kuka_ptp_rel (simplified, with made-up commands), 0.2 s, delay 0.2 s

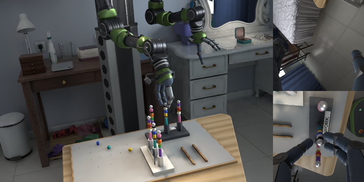R joints 1 12 76 -9 -49 -166, 608 -245 171, 0 0 -100, -98 20 0, 20, tips 0 -19 146, 12 17 147, -12 18 146. L joints 0 -18 119 -2 -100 -3, 438 224 246, 65 0 -76, -75 6 -65, 126, tips 0 75 145, 12 -74 147, -12 -74 147. Torso joints 820. Base. Camera 1452 -957 670, -77 52 -37, 59 81 -9

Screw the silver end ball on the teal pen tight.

R: GRIP(9.2)
R: SET_thumb({thumb_x 0.0, thumb_y 3.0, thumb_z -0.5})
R: SET_index({index_x 0.0, index_y -2.4, index_z 0.0})
R: SET_middle({middle_x 0.0, middle_y -2.0, middle_z 0.0})
